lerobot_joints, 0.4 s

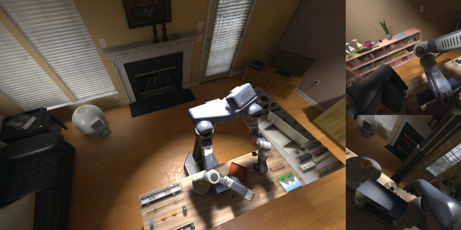R joints 7 63 -94 47 99 -96 -136, 420 -63 227, -1 0 -100, -100 5 1, 87, tips 15 -3 124, 21 100 126, 4 100 125, -12 100 122, -27 96 107. L joints 50 31 -69 125 28 -90 43, 425 87 421, -2 -34 -94, -100 6 0, 0, tips 21 -44 80, 17 -47 124, 6 -43 74, -10 -40 66, -22 -38 60. Torso joints 829. Base. Camera 504 -576 1587, -58 19 -79, 35 93 -3
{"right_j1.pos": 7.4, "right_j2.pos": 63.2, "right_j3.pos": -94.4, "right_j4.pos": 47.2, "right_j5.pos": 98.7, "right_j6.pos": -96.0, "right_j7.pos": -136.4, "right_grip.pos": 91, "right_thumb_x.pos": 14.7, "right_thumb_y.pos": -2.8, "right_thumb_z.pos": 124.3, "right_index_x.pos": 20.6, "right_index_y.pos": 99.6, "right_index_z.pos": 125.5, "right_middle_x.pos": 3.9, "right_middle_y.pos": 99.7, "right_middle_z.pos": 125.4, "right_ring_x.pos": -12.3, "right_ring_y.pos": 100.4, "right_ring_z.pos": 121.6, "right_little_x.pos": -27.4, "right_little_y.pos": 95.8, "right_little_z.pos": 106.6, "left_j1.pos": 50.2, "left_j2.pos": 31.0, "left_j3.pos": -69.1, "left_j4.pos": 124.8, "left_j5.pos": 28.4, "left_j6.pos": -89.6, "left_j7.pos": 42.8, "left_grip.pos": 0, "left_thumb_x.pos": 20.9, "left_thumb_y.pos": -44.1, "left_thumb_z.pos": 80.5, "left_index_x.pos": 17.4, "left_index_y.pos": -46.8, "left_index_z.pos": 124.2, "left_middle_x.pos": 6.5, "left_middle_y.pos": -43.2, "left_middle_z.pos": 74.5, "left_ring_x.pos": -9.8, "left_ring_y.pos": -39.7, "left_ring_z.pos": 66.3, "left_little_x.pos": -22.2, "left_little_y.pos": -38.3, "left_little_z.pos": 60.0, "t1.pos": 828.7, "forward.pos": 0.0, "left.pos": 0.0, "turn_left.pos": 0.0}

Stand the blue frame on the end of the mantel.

{"right_j1.pos": 4.5, "right_j2.pos": 60.8, "right_j3.pos": -95.4, "right_j4.pos": 40.9, "right_j5.pos": 98.4, "right_j6.pos": -93.1, "right_j7.pos": -141.0, "right_grip.pos": 69, "right_thumb_x.pos": 14.8, "right_thumb_y.pos": 6.4, "right_thumb_z.pos": 124.4, "right_index_x.pos": 20.6, "right_index_y.pos": 87.3, "right_index_z.pos": 125.6, "right_middle_x.pos": 3.9, "right_middle_y.pos": 86.8, "right_middle_z.pos": 125.4, "right_ring_x.pos": -12.3, "right_ring_y.pos": 87.7, "right_ring_z.pos": 121.5, "right_little_x.pos": -27.4, "right_little_y.pos": 88.7, "right_little_z.pos": 109.3, "left_j1.pos": 50.3, "left_j2.pos": 30.9, "left_j3.pos": -69.2, "left_j4.pos": 124.9, "left_j5.pos": 28.4, "left_j6.pos": -89.6, "left_j7.pos": 42.7, "left_grip.pos": 0, "left_thumb_x.pos": 21.4, "left_thumb_y.pos": -44.3, "left_thumb_z.pos": 80.4, "left_index_x.pos": 16.8, "left_index_y.pos": -47.9, "left_index_z.pos": 124.9, "left_middle_x.pos": 6.3, "left_middle_y.pos": -43.5, "left_middle_z.pos": 75.0, "left_ring_x.pos": -9.8, "left_ring_y.pos": -39.7, "left_ring_z.pos": 66.2, "left_little_x.pos": -22.1, "left_little_y.pos": -38.4, "left_little_z.pos": 60.4, "t1.pos": 829.1, "forward.pos": 0.0, "left.pos": -0.1, "turn_left.pos": 0.0}
